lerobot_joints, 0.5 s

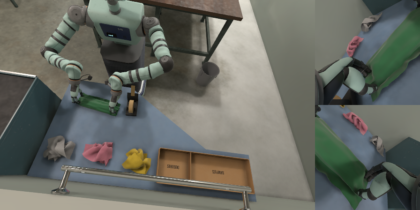R joints 61 47 -40 113 69 -114 103, 577 -157 15, 0 0 -100, 99 -12 0, 32, tips 12 17 104, 18 61 106, 3 62 105. L joints 101 49 -89 102 72 -78 103, 603 76 14, 1 6 -100, -99 12 0, 32, tips 13 -17 104, 18 -62 105, 3 -62 105. Torso joints 119. Base. Camera 961 297 875, -44 5 -90, -12 99 11
{"right_j1.pos": 61.1, "right_j2.pos": 46.9, "right_j3.pos": -40.1, "right_j4.pos": 113.0, "right_j5.pos": 68.7, "right_j6.pos": -113.7, "right_j7.pos": 102.7, "right_grip.pos": 40, "right_thumb_x.pos": 12.4, "right_thumb_y.pos": 16.9, "right_thumb_z.pos": 104.3, "right_index_x.pos": 17.9, "right_index_y.pos": 61.3, "right_index_z.pos": 105.6, "right_middle_x.pos": 3.4, "right_middle_y.pos": 61.8, "right_middle_z.pos": 105.1, "left_j1.pos": 100.7, "left_j2.pos": 49.1, "left_j3.pos": -88.9, "left_j4.pos": 102.5, "left_j5.pos": 71.6, "left_j6.pos": -78.1, "left_j7.pos": 103.4, "left_grip.pos": 40, "left_thumb_x.pos": 12.6, "left_thumb_y.pos": -16.7, "left_thumb_z.pos": 104.3, "left_index_x.pos": 18.1, "left_index_y.pos": -61.7, "left_index_z.pos": 104.6, "left_middle_x.pos": 3.4, "left_middle_y.pos": -61.8, "left_middle_z.pos": 104.9, "t1.pos": 119.4, "forward.pos": 0.0, "left.pos": 0.0, "turn_left.pos": 0.0}

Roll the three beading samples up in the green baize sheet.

{"right_j1.pos": 61.2, "right_j2.pos": 46.7, "right_j3.pos": -40.1, "right_j4.pos": 112.2, "right_j5.pos": 68.5, "right_j6.pos": -113.1, "right_j7.pos": 101.9, "right_grip.pos": 13, "right_thumb_x.pos": 13.7, "right_thumb_y.pos": 31.0, "right_thumb_z.pos": 102.1, "right_index_x.pos": 17.9, "right_index_y.pos": 50.6, "right_index_z.pos": 103.5, "right_middle_x.pos": 3.4, "right_middle_y.pos": 56.2, "right_middle_z.pos": 104.0, "left_j1.pos": 100.6, "left_j2.pos": 48.7, "left_j3.pos": -88.8, "left_j4.pos": 101.4, "left_j5.pos": 71.6, "left_j6.pos": -77.6, "left_j7.pos": 102.6, "left_grip.pos": 17, "left_thumb_x.pos": 13.8, "left_thumb_y.pos": -30.2, "left_thumb_z.pos": 101.9, "left_index_x.pos": 17.1, "left_index_y.pos": -54.3, "left_index_z.pos": 103.9, "left_middle_x.pos": 3.4, "left_middle_y.pos": -57.1, "left_middle_z.pos": 103.8, "t1.pos": 119.1, "forward.pos": 0.0, "left.pos": 0.0, "turn_left.pos": 0.0}
